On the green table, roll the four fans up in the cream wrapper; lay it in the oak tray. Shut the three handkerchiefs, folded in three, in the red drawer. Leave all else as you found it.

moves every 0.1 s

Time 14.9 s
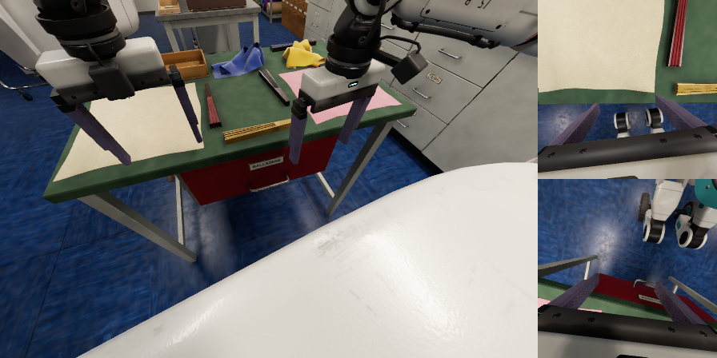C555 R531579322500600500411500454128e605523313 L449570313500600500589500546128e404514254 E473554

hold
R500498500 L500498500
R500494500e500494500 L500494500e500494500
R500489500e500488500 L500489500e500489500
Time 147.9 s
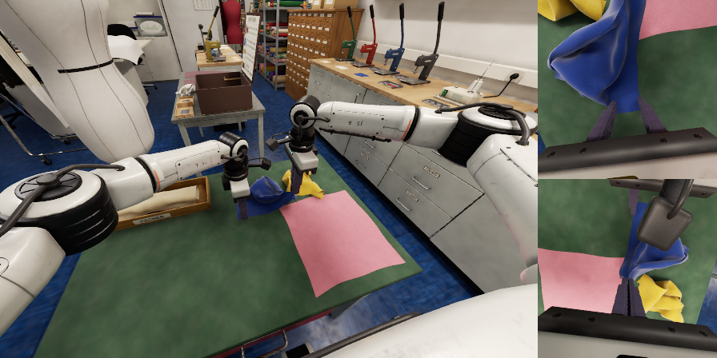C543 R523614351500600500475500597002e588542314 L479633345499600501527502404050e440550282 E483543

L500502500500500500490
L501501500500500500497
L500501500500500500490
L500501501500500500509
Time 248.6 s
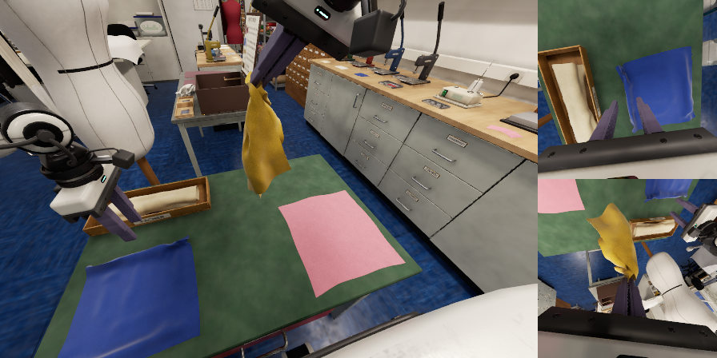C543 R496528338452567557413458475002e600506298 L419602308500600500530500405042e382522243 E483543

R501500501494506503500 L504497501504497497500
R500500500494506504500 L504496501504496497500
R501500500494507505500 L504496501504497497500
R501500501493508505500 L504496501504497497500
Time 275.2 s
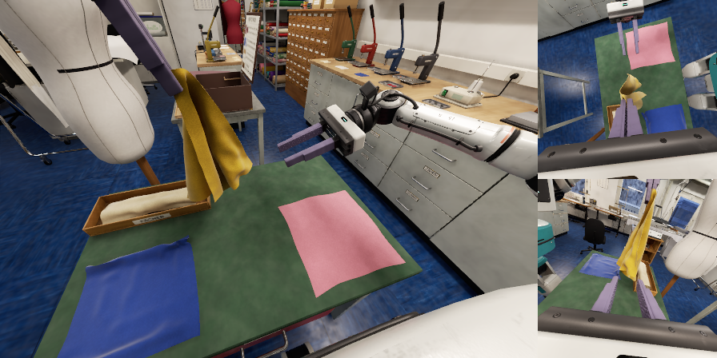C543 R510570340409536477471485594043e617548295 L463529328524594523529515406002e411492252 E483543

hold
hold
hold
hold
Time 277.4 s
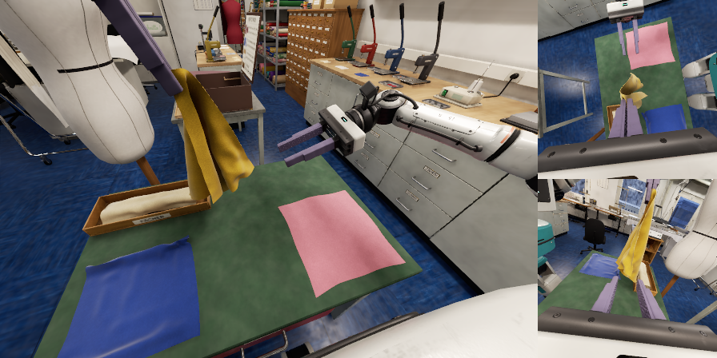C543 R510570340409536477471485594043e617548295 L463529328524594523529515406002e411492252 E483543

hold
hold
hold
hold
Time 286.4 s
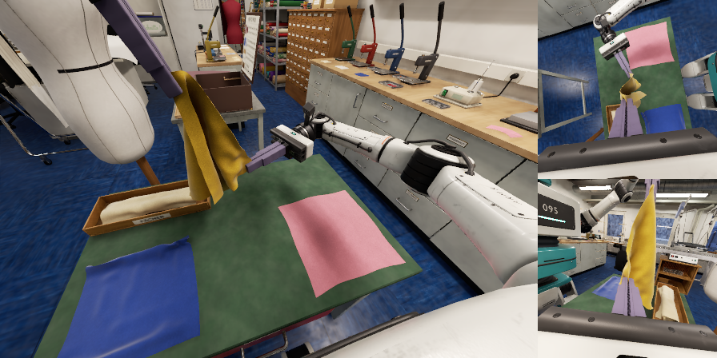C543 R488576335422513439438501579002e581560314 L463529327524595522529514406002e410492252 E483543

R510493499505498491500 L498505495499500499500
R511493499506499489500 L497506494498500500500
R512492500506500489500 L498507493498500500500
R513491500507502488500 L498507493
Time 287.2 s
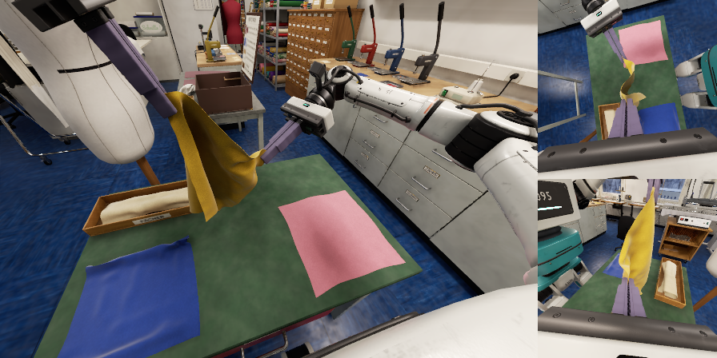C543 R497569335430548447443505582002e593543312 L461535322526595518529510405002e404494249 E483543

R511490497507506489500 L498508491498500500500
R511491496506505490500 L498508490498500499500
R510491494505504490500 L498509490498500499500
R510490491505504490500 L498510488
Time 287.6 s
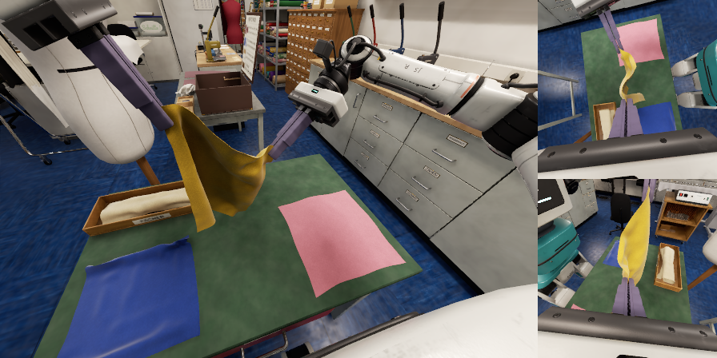C543 R503565333436565460452506587002e600534308 L460539317527595515529507405002e401496247 E483543

R511490489506504489500 L499510485498500499500
R512490486506504488500 L499510482498500499500
R512489483506504488500 L499511482498500499500
R512488482506503488500 L499511481498500499500
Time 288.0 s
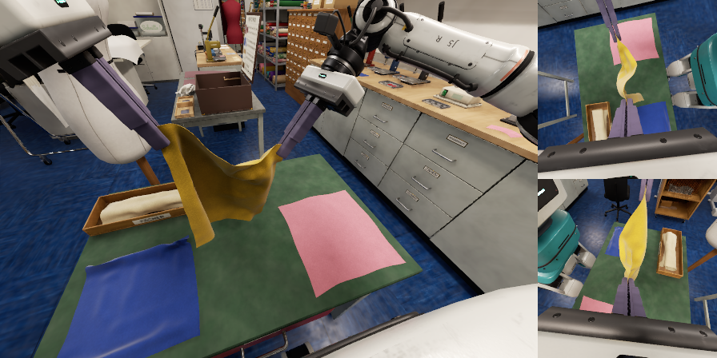C543 R508560327446579471459505591002e604527305 L460544310528595513530505405002e396497243 E483543

R512488481506503488500 L499511480498500499500
R511489482506504488500 L500511481498500499500
R511490483505504489500 L500511482498501498500
R510491483505504491500 L500510483
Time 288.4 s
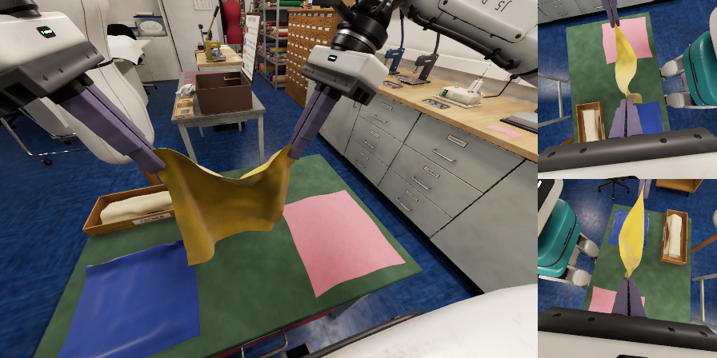C543 R513555319460590482465503594002e605520302 L460549301530595511529502404002e391500238 E483543

R508492485505504492500 L500508485499500499500
R507493488504503493500e499486495 L500506487499500499500
R506495492503502495500 L500505491
R503498496501501497500 L500503495499500500500
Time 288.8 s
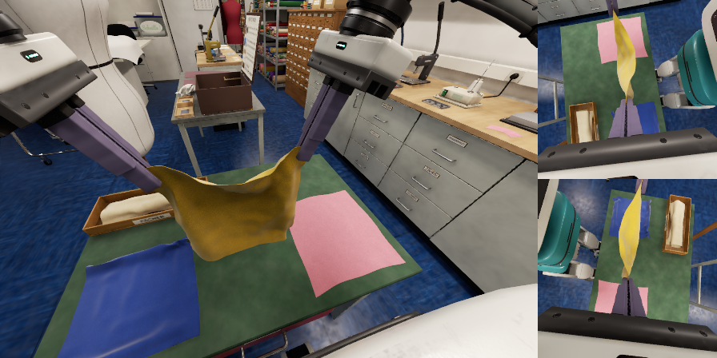C543 R517552313468594490469500595002e605515300 L460552296531595510529500404002e388501235 E483543

R501500499 L500501499499500500500
hold
hold
hold
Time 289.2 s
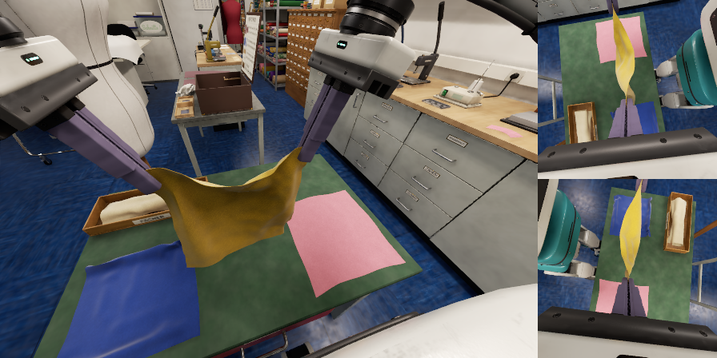C543 R517552313469595490470500595002e605515300 L460552295531595509529500404002e388502235 E483543

hold
hold
hold
hold
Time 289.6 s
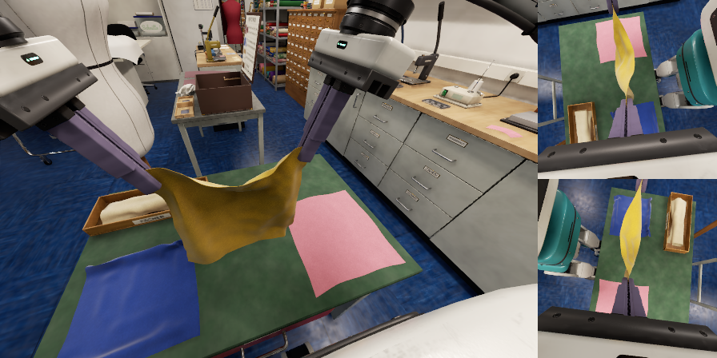C543 R517552313469595490470500595002e605515300 L460552295531595509529500404002e388502235 E483543

hold
hold
hold
hold
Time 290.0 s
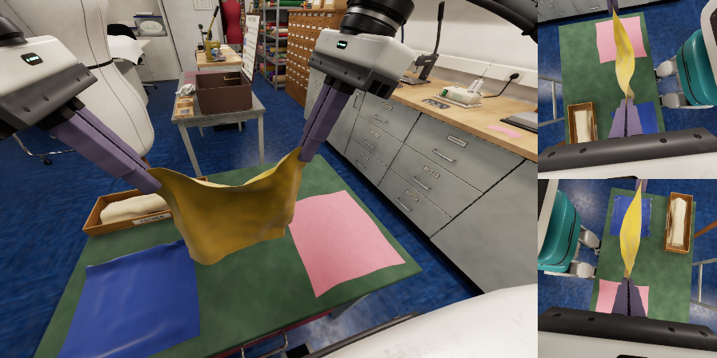C543 R517552313469595490470500595002e605515300 L460552295531595509529500404002e388502235 E483543

hold
hold
hold
hold
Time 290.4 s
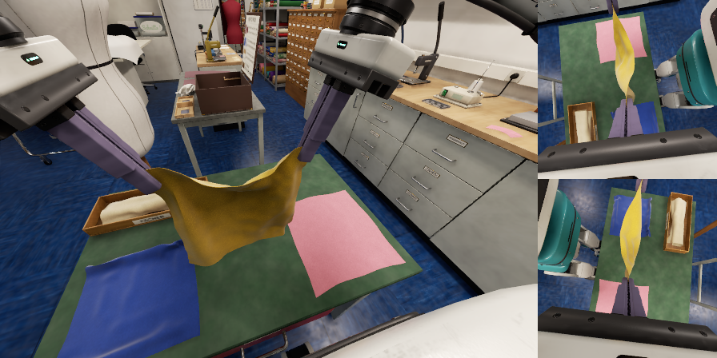C543 R517552313469595490470500595002e605515300 L460552295531595509529500404002e388502235 E483543

hold
hold
hold
hold
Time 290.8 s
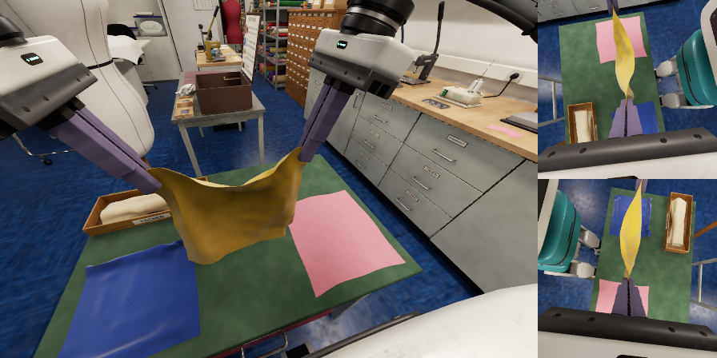C543 R517552313469595490470500595002e605515300 L460552295531595509529500404002e388502235 E483543

hold
hold
hold
R498501507 L497501507
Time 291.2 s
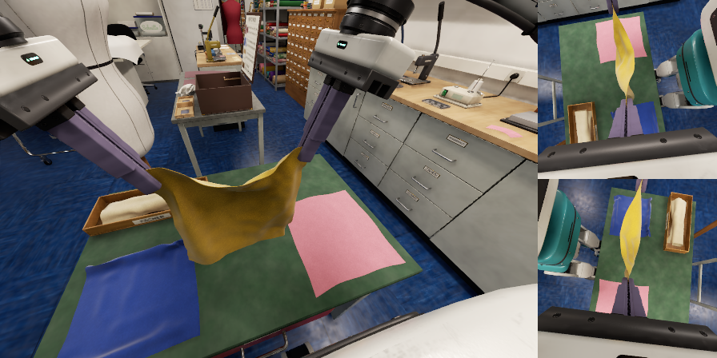C543 R517552313469595490470500595002e605515300 L460552295531595509529500404002e388502235 E483543

R497502515 L494502514
R496503522 L491504520e504500507
R495503524 L490504523
R495504526 L489503525
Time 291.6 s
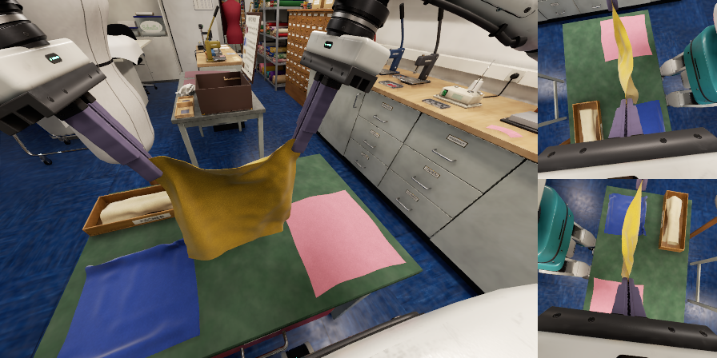C543 R515553323469595490470501595002e601515302 L455554305531595509529499404002e389502238 E483543

R495504528 L488504526
R494505528 L489505527
R494505528 L490505526
R494505526 L491505524
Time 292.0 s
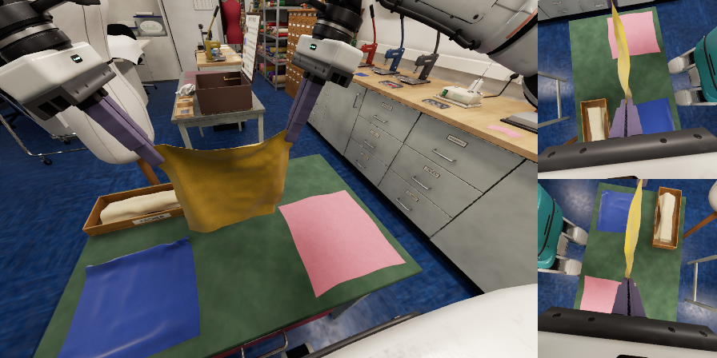C543 R512555335469595489470501595002e595516306 L450556316531595508529499404002e392504245 E483543

R494505524e488498505 L491505523
R494506522 L492506522
R494506521 L494506521
R494507520 L494507521
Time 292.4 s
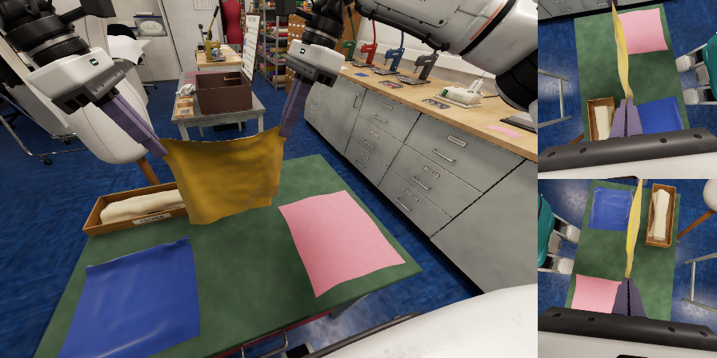C543 R509558345469595490470501595002e589516309 L447558326531595509529499404002e395507251 E483543

R494507520 L494507520
R494508517 L495508517
R496509513 L496508514
R498509508 L498509508
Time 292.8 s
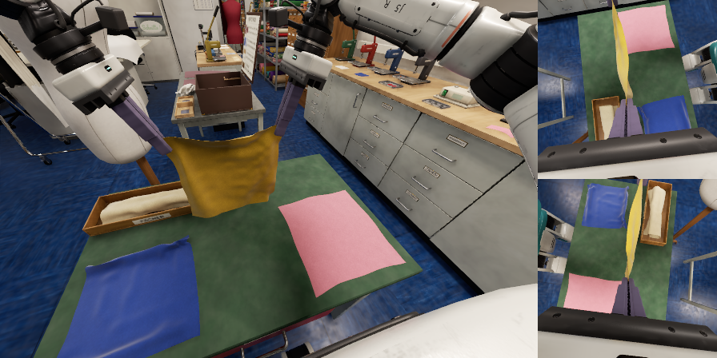C543 R507562352469595490470500595002e583518312 L445562332531595509529499404002e399509256 E483543

R499509503 L499510502
R500510498 L500511498
R502511495 L501511495
R503513493 L503513493
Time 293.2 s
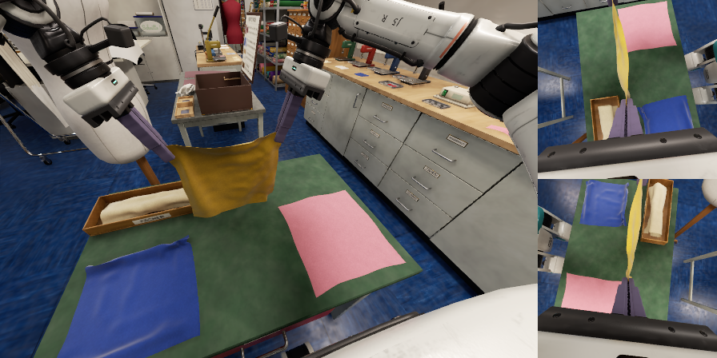C543 R507566351469595490470500595002e585520312 L445566332531595509529500404002e397511256 E483543

R503514491 L503514491
R503515489 L503515488
R504516486 L504516485
R505518483 L505517482
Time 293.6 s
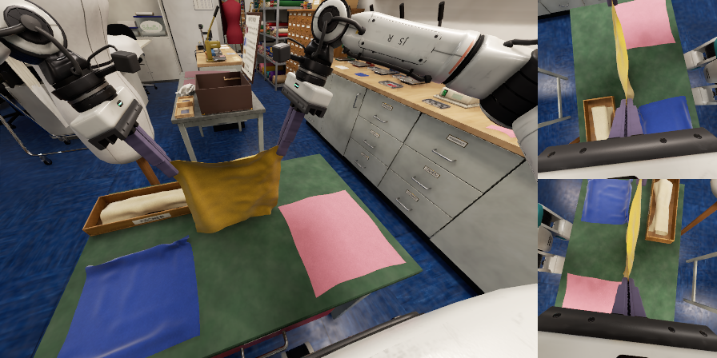C543 R509573346469595490470500595002e590523311 L447573327531595509529500404002e393513253 E483543

R506519480 L506518481
R507520479 L507519480
R507520480e517504492 L507521479
R506521479e516504492 L506522478
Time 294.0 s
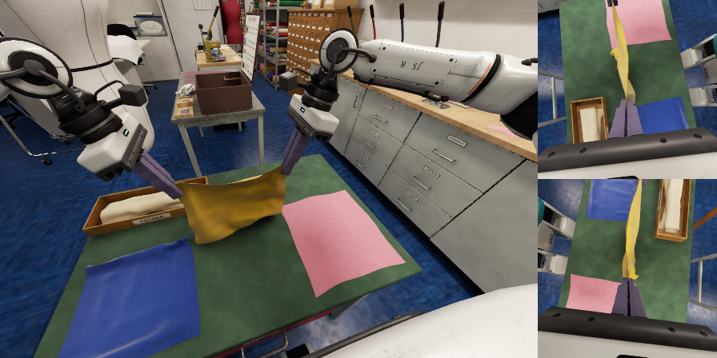C543 R512583336469595491470500595002e598526308 L450583317531595509529500404002e388515248 E483543

R506522478 L506522478
R507523478 L507522478e492503491
R507523478 L507523478e493502491
R507523478 L507523478
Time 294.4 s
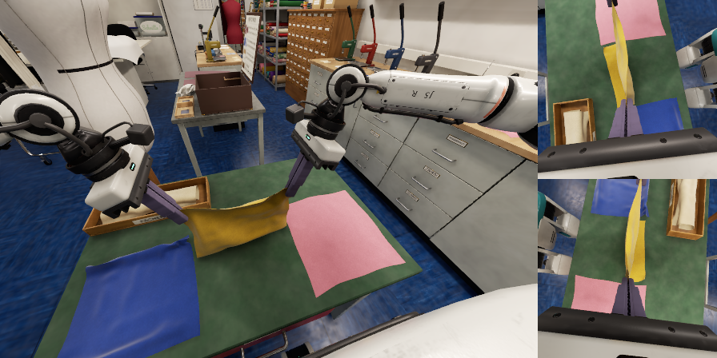C543 R515593326469595490470500595002e605530305 L453593307531595510529500404002e385516244 E483543

R507523478 L506523478
R507523479 L507522478
R507522479 L507522478
R506522479 L506522478
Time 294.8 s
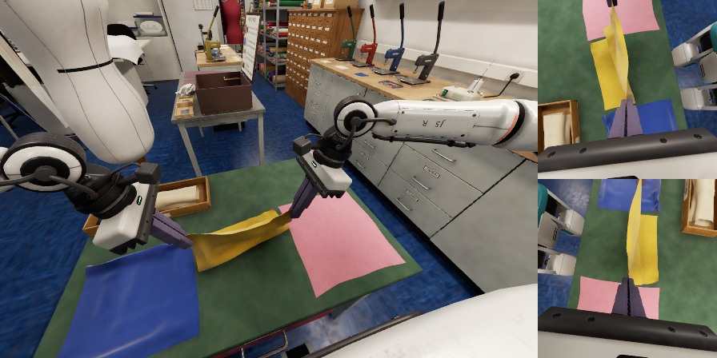C543 R518603317469595490470500595002e610534301 L456603297531595509529500404002e382519242 E483543

R506522479 L506522479
R507522480 L506522479
R507522480 L507521479
R506521479 L507520480
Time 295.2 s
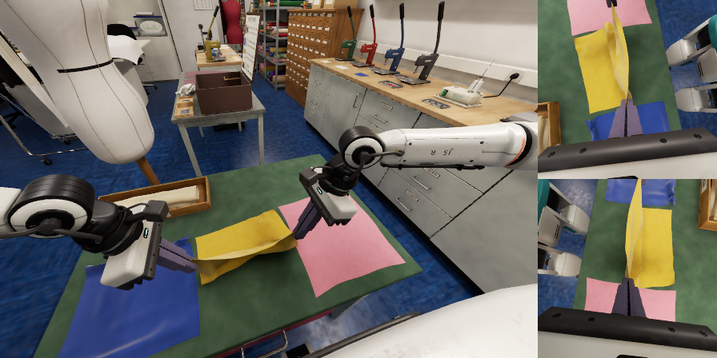C543 R521613308469595490470500595002e614538298 L459613288531595509530500404002e381522241 E483543

R506520480 L506520480
R506520481 L505520480500500499500
R506520482 L506520480
R505516485e504503496 L509516483499501499500e492534498
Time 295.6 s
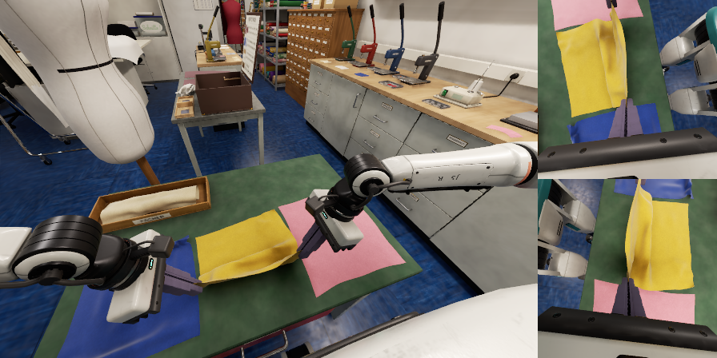C543 R524622300469595490470500595002e617542296 L462622280532594509529500404002e380526241 E483543

R503511488 L505511489499501500500e486559489
R502508491 L500509492e489563482
R503509489 L500510491501499500500e495558481
R505511486 L503511487e499554480
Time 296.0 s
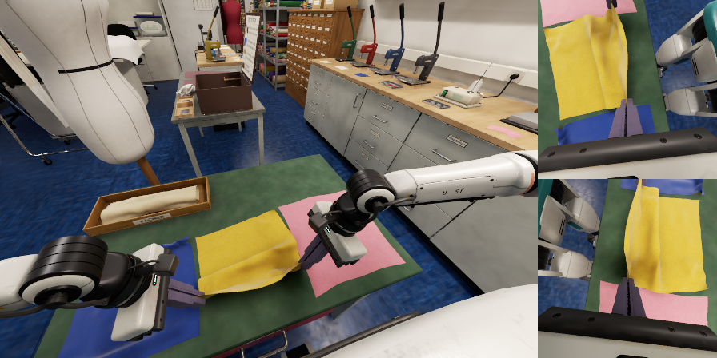C543 R525626295469595490470500595002e618542295 L463626275532594509529500404002e376551235 E483543

R506511484 L504510484e503547481
R505509483 L505509483e505540482
R505508484 L505508483e507534484
R504506487 L504507486e507525487
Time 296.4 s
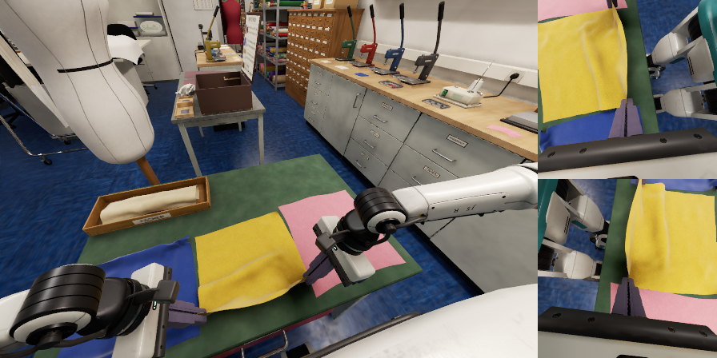C543 R527630288469595490470500595002e620545292 L465630268532594509530500405002e377569226 E483543

R503504490 L503504490e506517491
R502502495 L502502495
L501501498
L501500499500500501500
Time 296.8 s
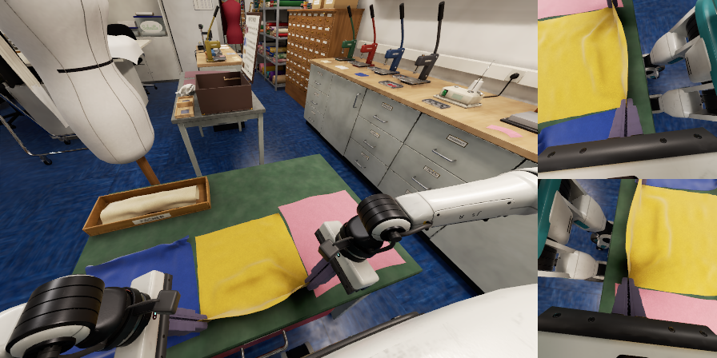C543 R528631286469595490470500595002e621545291 L466631266531594509530500405002e378574224 E483543

L500500500
hold
hold
R500500499500500500510 L500500499500501500510
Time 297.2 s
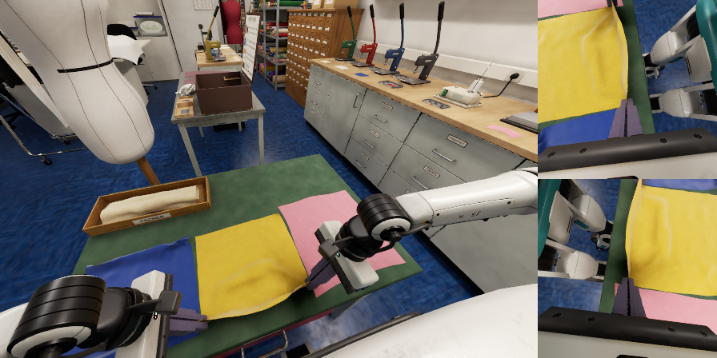C543 R528631286469595490470500595002e621545291 L466631266531595510530500404002e379574224 E483543

R501500497499500500515 L501500497500501500515
R502500496 L501499496499502499500
R502499496499500499524 L501499496499502499524
R501499496499500499500 L501499496499502500500
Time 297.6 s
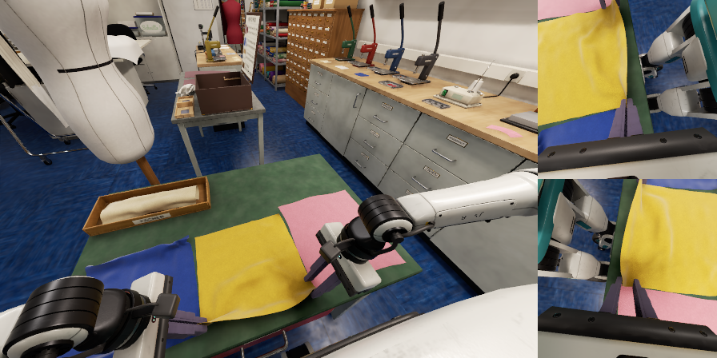C543 R529630284470595489470501595026e621545291 L466630265532594508527499404002e378574224 E483543

R501498497498500500508 L500499495499503500532
R504497497497500499500 L499497495499504499500
R505494498497500499506 L498494495499504499509
R506492498497500499500 L496491496498504500500
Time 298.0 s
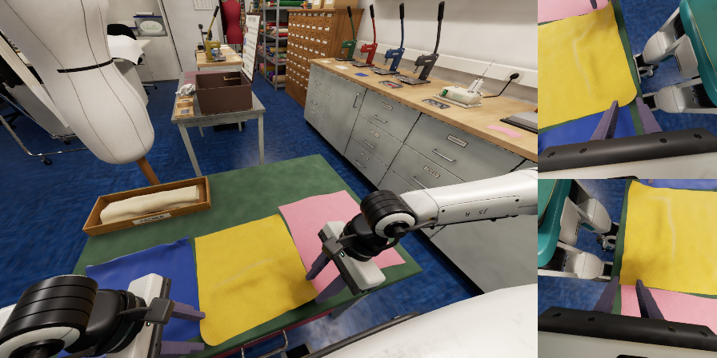C543 R530628283471594485470506595040e622545290 L465628262533594504521497402040e378572223 E483543

R508489500497500499504 L493488496498504500503
R509482503498500498500 L490483497499504500500
R509476506499500497503 L488477499499504501503
R510471508500500496500 L486470501499505503500
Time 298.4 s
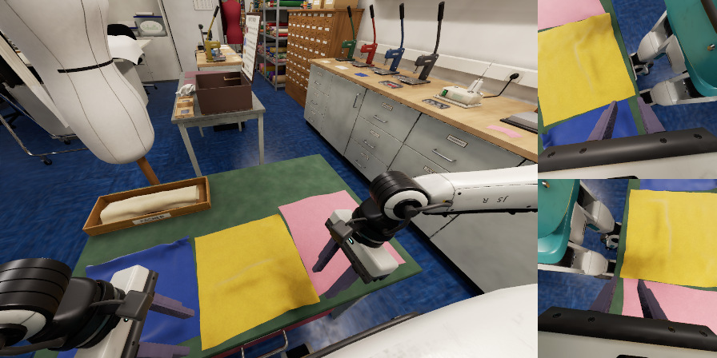C543 R534619285474595483470509595047e625542286 L461619261532595501515495401046e375567222 E483543

R510468510500500496500 L484467502499504504500
R509470509500499496500 L486470502499503504500
R507476507500499496500 L489477502499503503500
R503487504 L494487501499502502500
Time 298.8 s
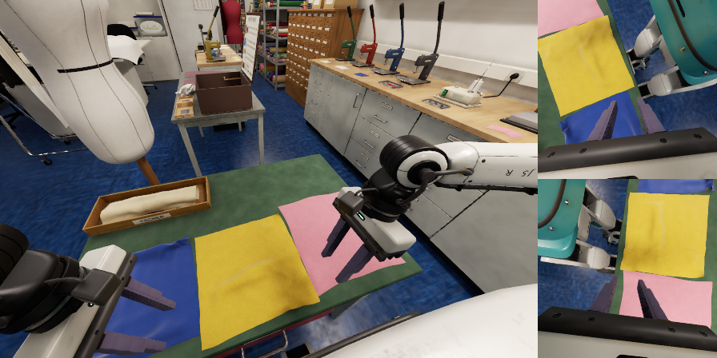C543 R538607288479596483470510595047e626539285 L455607262527596498511495401046e374561225 E483543

R501497501
hold
hold
B499500500
B493500505
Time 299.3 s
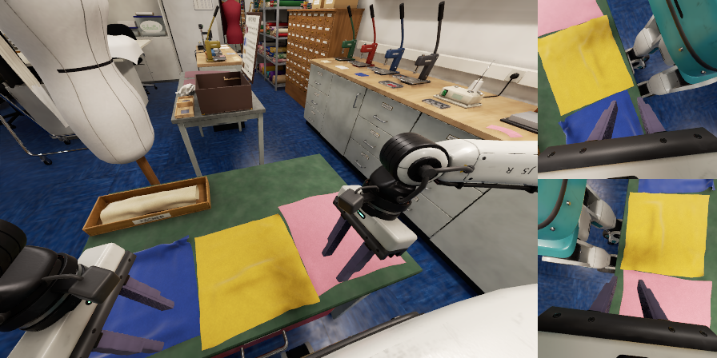C543 R538607288479596483470510595047e625539285 L455607262527596498510495401046e374560226 E483543

B481500512
L500500499 B467499520
R500499498 B455499528
B447499534
